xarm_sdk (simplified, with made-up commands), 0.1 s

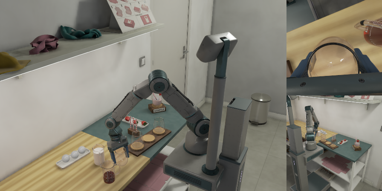R 390 314 67, -25 8 -97, 28 96 0, 79. Base. Camera -399 1248 1015, 51 -76 -42, -84 -55 -2
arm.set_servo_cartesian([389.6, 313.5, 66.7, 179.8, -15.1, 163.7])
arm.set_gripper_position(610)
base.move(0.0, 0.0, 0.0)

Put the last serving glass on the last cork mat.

arm.set_servo_cartesian([361.0, 276.2, 94.8, 179.9, -15.2, 163.7])
arm.set_gripper_position(571)
